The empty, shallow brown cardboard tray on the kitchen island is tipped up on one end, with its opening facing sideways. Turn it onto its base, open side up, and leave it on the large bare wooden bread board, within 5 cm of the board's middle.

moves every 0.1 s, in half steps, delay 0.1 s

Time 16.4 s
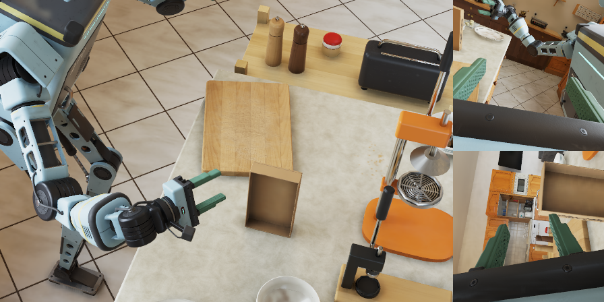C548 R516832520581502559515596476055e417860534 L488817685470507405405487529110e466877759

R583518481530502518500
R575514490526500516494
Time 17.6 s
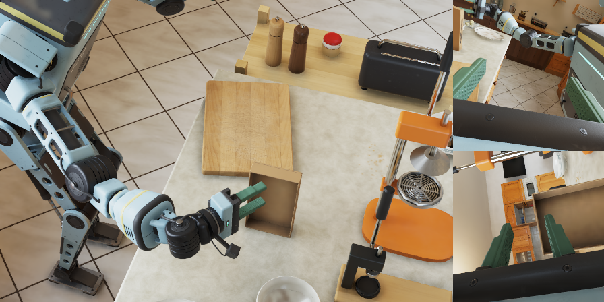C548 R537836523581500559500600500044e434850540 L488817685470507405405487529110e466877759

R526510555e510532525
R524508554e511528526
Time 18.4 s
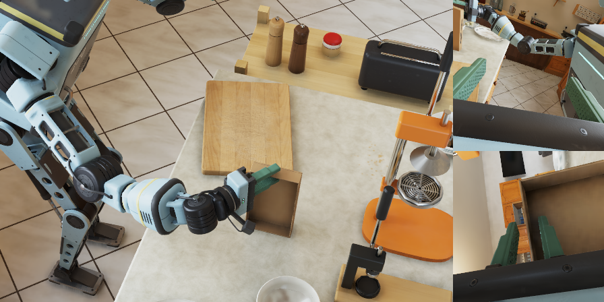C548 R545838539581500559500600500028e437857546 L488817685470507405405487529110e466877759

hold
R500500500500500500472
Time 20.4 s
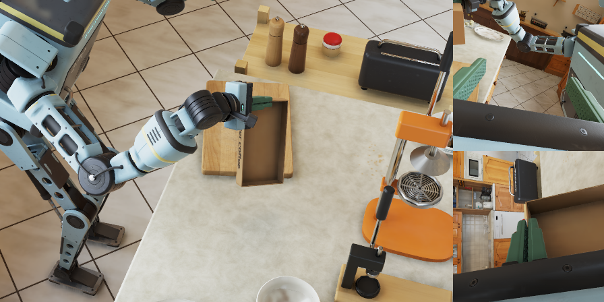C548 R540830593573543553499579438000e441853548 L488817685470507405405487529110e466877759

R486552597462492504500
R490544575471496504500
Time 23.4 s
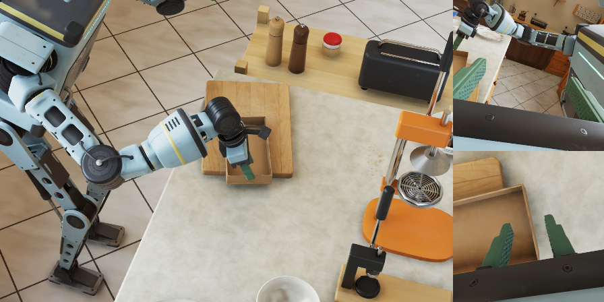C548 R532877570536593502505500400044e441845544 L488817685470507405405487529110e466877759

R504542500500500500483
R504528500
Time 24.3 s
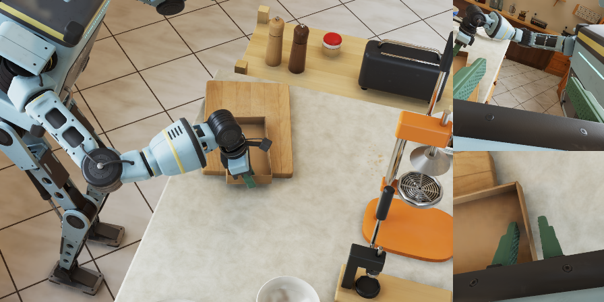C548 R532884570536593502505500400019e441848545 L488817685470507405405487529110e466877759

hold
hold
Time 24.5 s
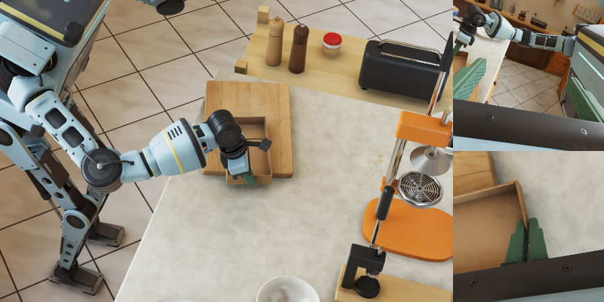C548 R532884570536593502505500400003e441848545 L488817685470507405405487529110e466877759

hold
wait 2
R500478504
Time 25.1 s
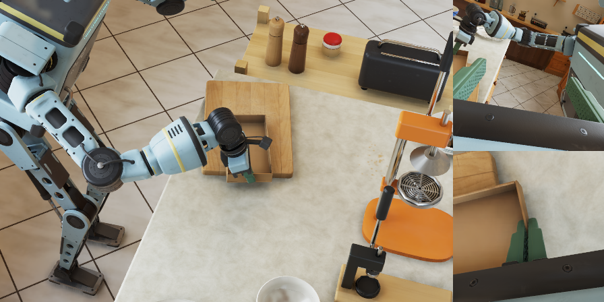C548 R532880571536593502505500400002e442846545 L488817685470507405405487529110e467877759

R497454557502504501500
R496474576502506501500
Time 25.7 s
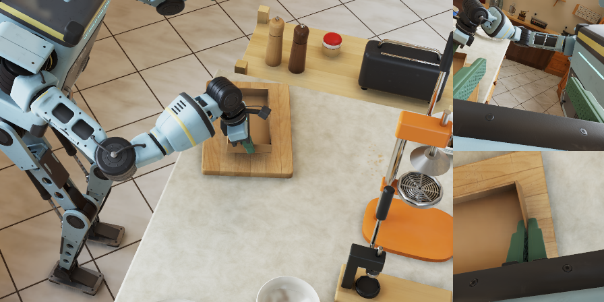C548 R532877593536593500500500400002e449847554 L488817685470507405405487529110e466877759

R499518536
R499508519
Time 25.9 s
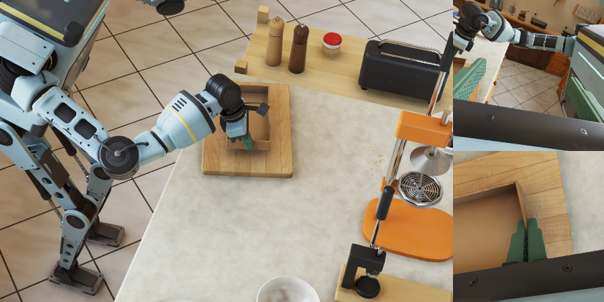C548 R532879597536593500498501400002e450848556 L488817685470507405405487529110e466877759

hold
R500500500
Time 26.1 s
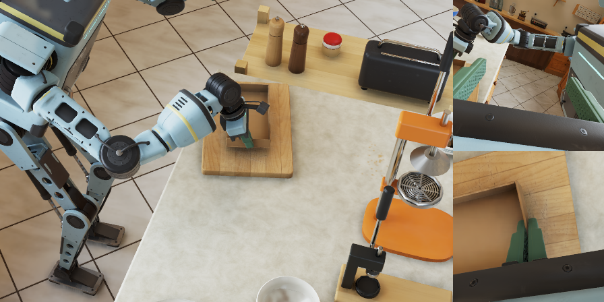C548 R532879598536593500498501400002e450848556 L488817685470507405405487529110e466877759

hold
hold
R500504500
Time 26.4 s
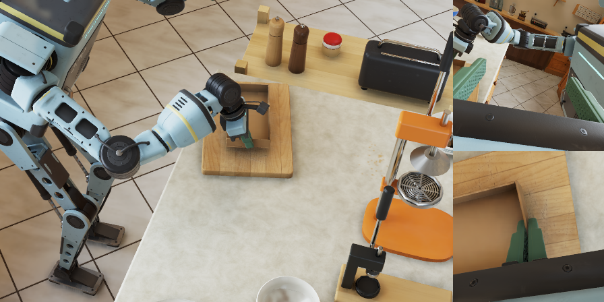C548 R532879598536593500499501400002e450848556 L488817685470507405405487529110e466877759

R500510500
R500512500
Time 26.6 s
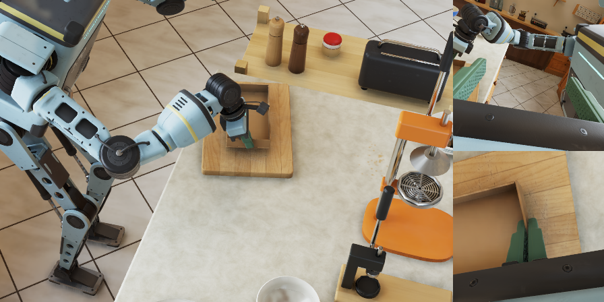C548 R532880598536593500499501400002e450849556 L488817685470507405405487529110e466877759

R500512500
R500510500
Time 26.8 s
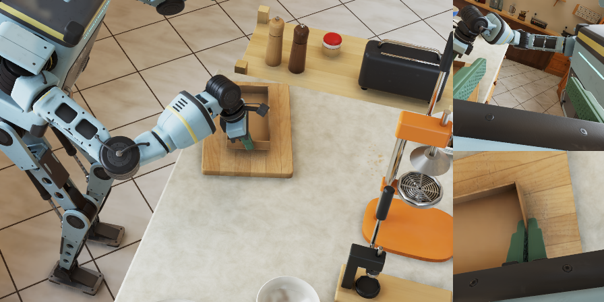C548 R532882598536593500499501400002e450849556 L488817685470507405405487529110e466877759

R500510500
R500510500
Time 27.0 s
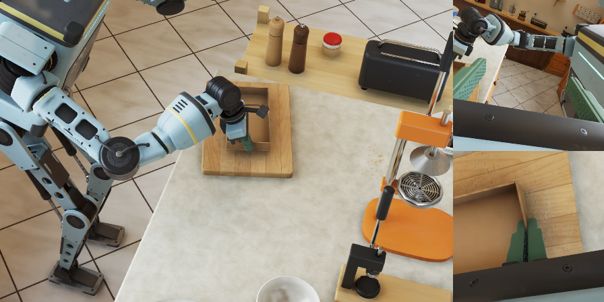C548 R532883598536593500499501400002e449850556 L488817685470507405405487529110e466877759

R500512500
R500510500
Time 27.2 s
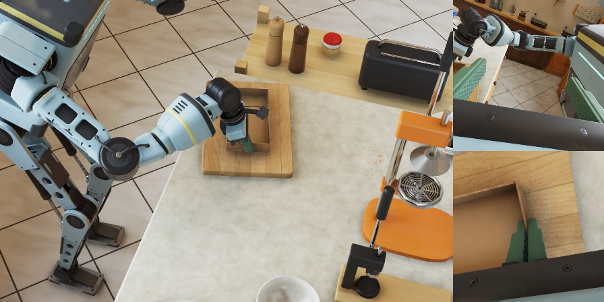C548 R532884598536593500499501400002e449851556 L488817685470507405405487529110e466877759

R500510500
R500500500
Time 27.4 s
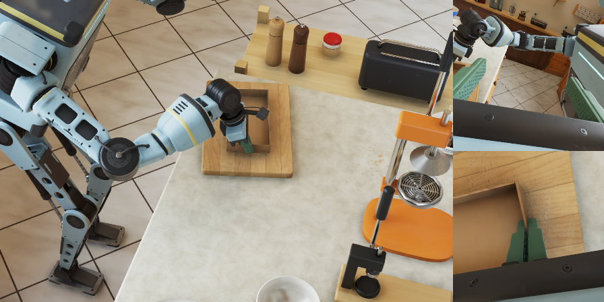C548 R532884598536593500499501400002e449851556 L488817685470507405405487529110e466877759

hold
hold
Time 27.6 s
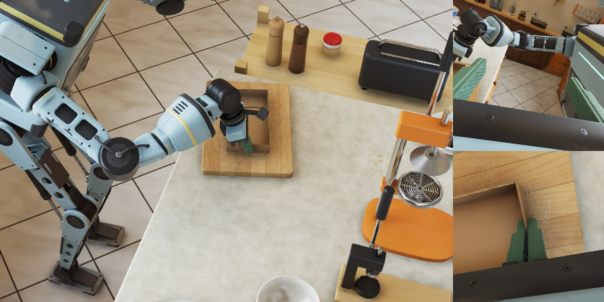C548 R532884598536593500499501400002e449851556 L488817685470507405405487529110e466877759

hold
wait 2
R500500500500500500522
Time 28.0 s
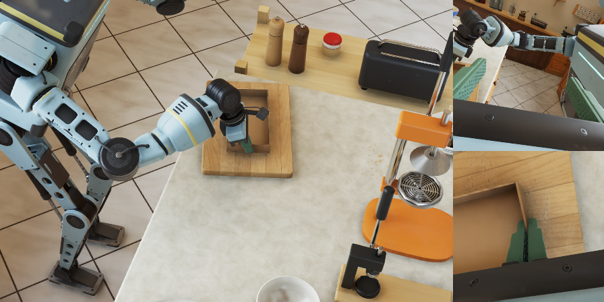C548 R532884598536593500499501400002e449851556 L488817685470507405405487529110e466877759

hold
hold
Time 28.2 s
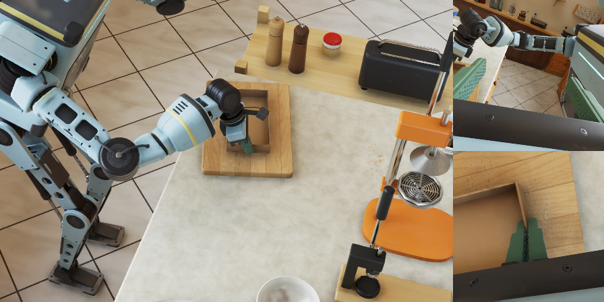C548 R532884598536593500498501400018e449851556 L488817685470507405405487529110e466877759

hold
R496492500500500500528
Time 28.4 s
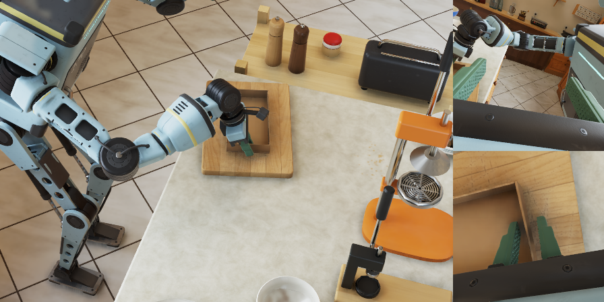C548 R532884598536593500499501400024e449851556 L488817685470507405405487529110e466877759

R485464501
R472434500500500500540
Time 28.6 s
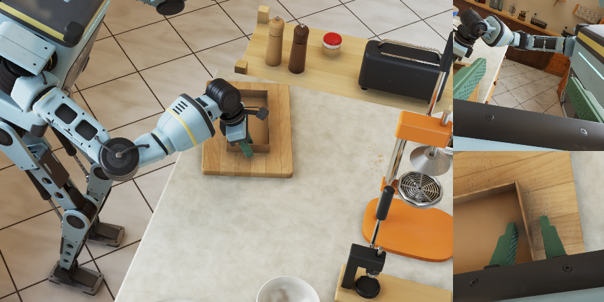C548 R531883598536593500499501400046e449850555 L488817685470507405405487529110e466877759

R462412498500500500529
R458408499500500500540
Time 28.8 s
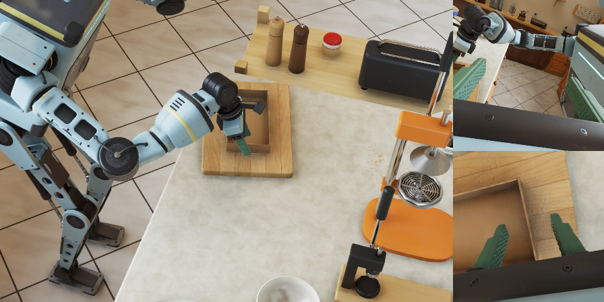C548 R528875598536593500498501400073e449846553 L488817685470507405405487529110e466877759

R462414498500500500530
R470434499e503462486
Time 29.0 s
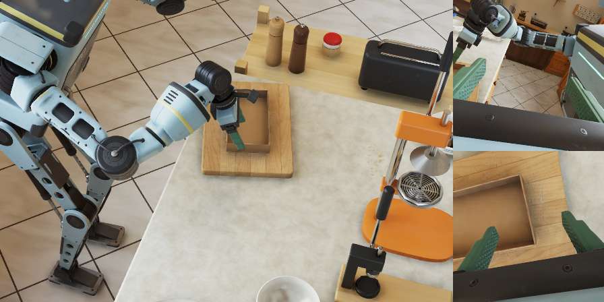C548 R523865598537593500499501400102e449842551 L488817685470507405405487529110e466877759

R485466501e503474493
hold
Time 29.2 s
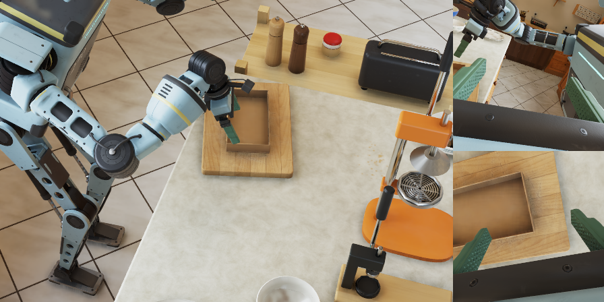C548 R520858598537593500499501400110e449839550 L488817685470507405405487529110e467877759

R500500500
hold
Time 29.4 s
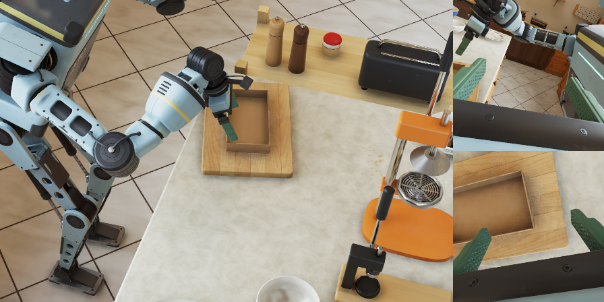C548 R520858598536593500498501400110e449839550 L488817685470507405405487529110e467877759

hold
hold
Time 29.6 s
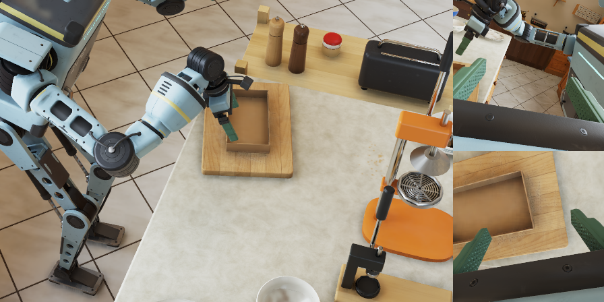C548 R520858598536593500498501400110e449839550 L488817685470507405405487529110e467877759

hold
hold
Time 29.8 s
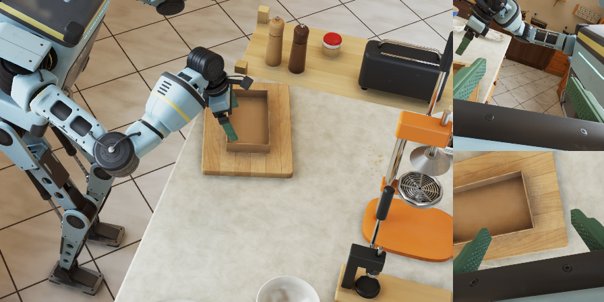C548 R520858598536593500499501400110e449839550 L488817685470507405405487529110e467877759

hold
hold
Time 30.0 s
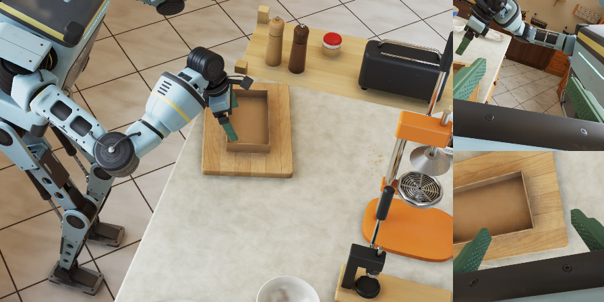C548 R520858598536593500499501400110e449839550 L488817685470507405405487529110e467877759

done
